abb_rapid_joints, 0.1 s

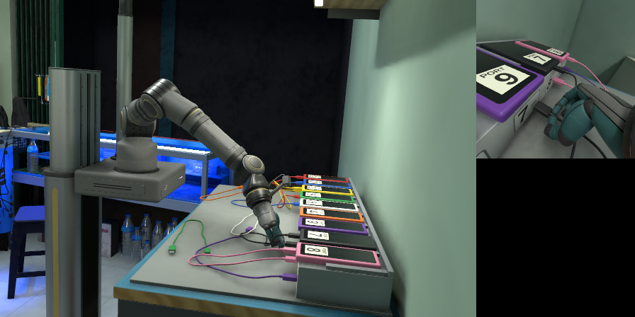R joints 58 65 41 79 70 -39 -39, 576 -352 875, 50 1 -86, 1 -100 0, 0, tips 14 29 91, 16 44 92, 5 36 62. Torso joints 587. Base. Camera 618 -1346 1250, -16 97 -17, 98 17 6
MoveAbsJ [58.1,64.7,40.8,79.3,69.8,-38.7,-39.2], vmax, fine, tool0;
g_MoveTo 0.0;
Set_thumb [14.3,29.1,90.6];
Set_index [15.8,44.3,91.9];
Set_middle [5.5,36.2,61.9];
Set_torso [586.6];
Set_base [0.0,0.0,0.0];

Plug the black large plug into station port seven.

MoveAbsJ [57.3,65.6,41.2,77.1,72.1,-39.4,-40.9], vmax, fine, tool0;
g_MoveTo 0.3;
Set_thumb [14.8,33.6,88.6];
Set_index [16.3,39.8,89.5];
Set_middle [5.4,36.2,61.0];
